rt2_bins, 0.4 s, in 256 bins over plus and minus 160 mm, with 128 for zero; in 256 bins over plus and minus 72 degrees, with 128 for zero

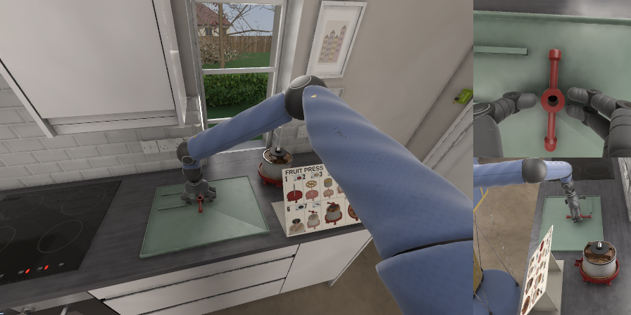R 747 181 924, 23 4 -97, 17 -99 0, 46, tips 0 -35 159, 15 34 160, -15 33 160. Base. Camera 146 -3 1625, 81 -1 -58, -1 -100 0

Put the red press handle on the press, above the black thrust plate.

0 128 128 128 128 128 128 203 128 133 128 128 123 128 128 123 128 128 128 128
